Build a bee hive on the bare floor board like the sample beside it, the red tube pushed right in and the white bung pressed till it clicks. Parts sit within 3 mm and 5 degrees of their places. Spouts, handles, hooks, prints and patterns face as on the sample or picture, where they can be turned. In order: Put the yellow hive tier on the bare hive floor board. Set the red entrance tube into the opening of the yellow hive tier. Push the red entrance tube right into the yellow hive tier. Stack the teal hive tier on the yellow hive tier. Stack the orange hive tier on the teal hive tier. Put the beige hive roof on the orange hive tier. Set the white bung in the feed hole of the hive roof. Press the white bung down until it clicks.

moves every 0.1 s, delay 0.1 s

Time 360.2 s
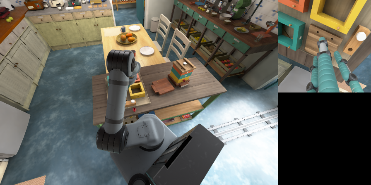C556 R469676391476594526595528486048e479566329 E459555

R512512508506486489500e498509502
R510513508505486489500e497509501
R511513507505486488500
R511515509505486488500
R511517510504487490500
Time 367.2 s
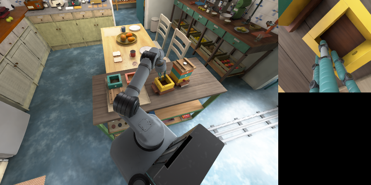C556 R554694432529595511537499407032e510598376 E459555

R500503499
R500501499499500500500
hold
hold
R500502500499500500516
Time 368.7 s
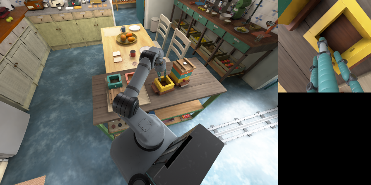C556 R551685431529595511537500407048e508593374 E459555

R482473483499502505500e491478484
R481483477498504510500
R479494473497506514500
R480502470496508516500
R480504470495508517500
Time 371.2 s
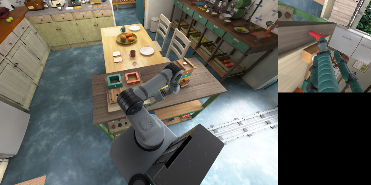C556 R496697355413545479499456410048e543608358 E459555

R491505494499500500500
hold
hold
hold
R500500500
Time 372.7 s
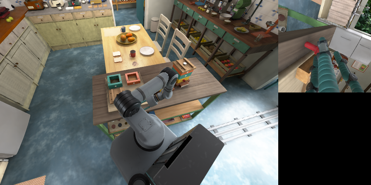C556 R486703352413545479499456410048e538613358 E459555

R500500500500500500460
R500500500500500500460
R500500500500500500460
R500500500500500500460
R500500500500500500466
hold
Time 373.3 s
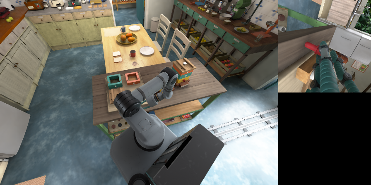C556 R486703352413545479499456410026e538613358 E459555

hold
hold
hold
hold
R500494501
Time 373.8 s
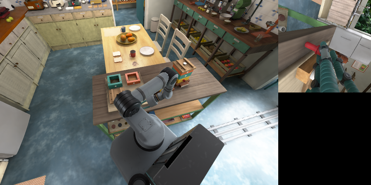C556 R486703352413545479499456410024e538613358 E459555

R500486501500500499500
R502477504501500498500e490474497
R505472507502499496500
R508476512503499491500
R510483518505499486500
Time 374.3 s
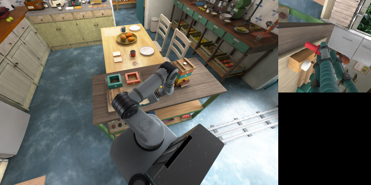C556 R488692355418554481495460409024e532597356 E459555

R510489519506499484500
R509492519506499483500
R510494519507499483500
R511495519507499483500
R512496520506500483500
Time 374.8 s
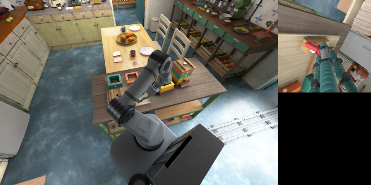C556 R494687366440579487486474404024e517579352 E459555

R512497520506499482500
R512499520506499482500
R512500520507499482500
R513502520507498482500
R514504521506498482500
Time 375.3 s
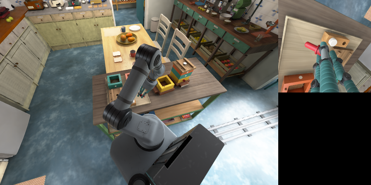C556 R502687378473596497482492402024e502571348 E459555

R515506522506499482500
R515507521506499482500
R515509521506499481500
R516512521505498481500e480512502
R516515522505498481500e481517505
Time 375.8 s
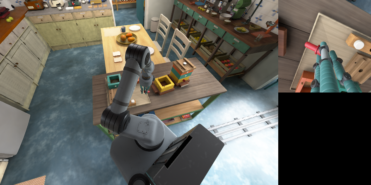C556 R509691389504600506484506401024e492573349 E459555

R517516522506499481500e482521505
R517517522506498481500
R518517521505498481500
R521515523505499483500
R524513522505499485500
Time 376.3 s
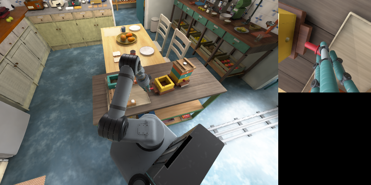C556 R520700403538591516492521403024e484588351 E459555

R521510517503500490500
R516505510
R509501504
hold
hold
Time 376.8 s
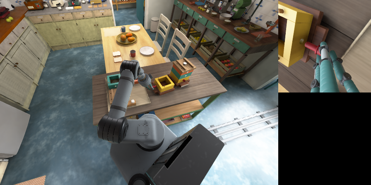C556 R525702406543588518493523403024e484595353 E459555

hold
R504500501
R507500502
R508500502
R507500503
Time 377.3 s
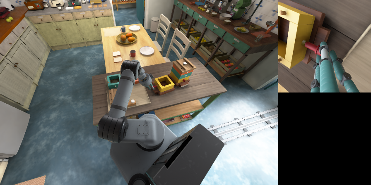C556 R528702407543588518493523403024e485595353 E459555

R507500503
R507500503
R507500503
R507501503
hold
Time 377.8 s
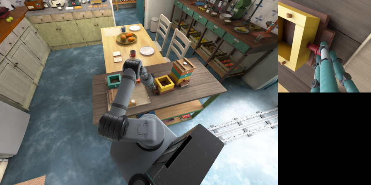C556 R531702408543588518493523403024e488595355 E459555

hold
hold
R501500500
R500500500500500500517
hold
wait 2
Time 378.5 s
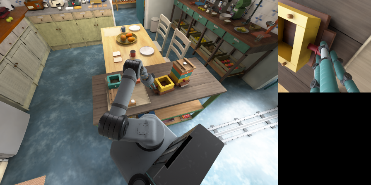C556 R531702408543588518493523403038e487595355 E459555

hold
hold
hold
R498495498
R494488497
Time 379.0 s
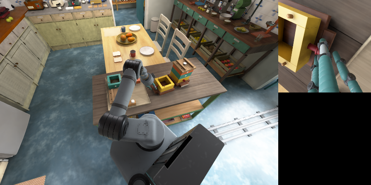C556 R531701408543588518493523403042e487595354 E459555

R490479496
R488473495500499501500
R490475496498494504500
R494481499496489507500
R500485502496486508500
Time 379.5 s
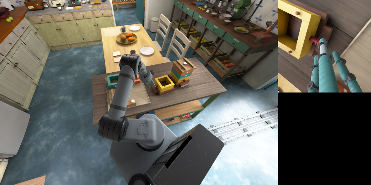C556 R526689407537591519501521402042e486581351 E459555

R503488504497484509540
R507491505497484510540
R511494507498484509540
R513496509499483509540
R513496508500483509537
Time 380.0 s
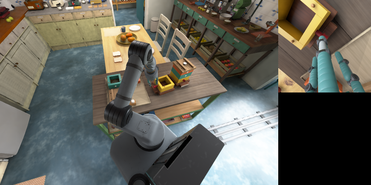C556 R529684409516596523527518406063e500570356 E459555

R513495508501484509500
R512495508501484509500
R511497509502483509500
R511499510503485508500
R508504509503490506500
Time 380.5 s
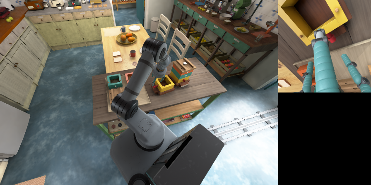C556 R536682413493596527551526418092e515571359 E459555

R504508506502495503500
R501506503
hold
hold
R500500499
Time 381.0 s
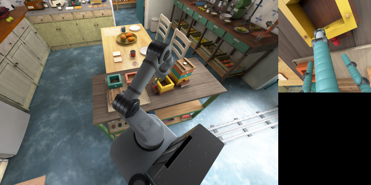C556 R537684415490595528554529421092e518574360 E459555

R500501500
R499505501
R499511502499500500500
R498517504
R498521507
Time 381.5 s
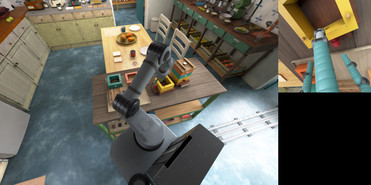C556 R536690417489596527554528420092e518577362 E459555

R498522507
R498521506
R498517505
R498513503501500500486
R500506500501498500500
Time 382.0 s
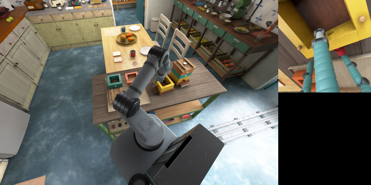C556 R535699419489596527554529421090e519586367 E459555

R502501497500497499481
R503499497500497499500
R503499498501498499487
R503500499501497499500
R503500499500497500489
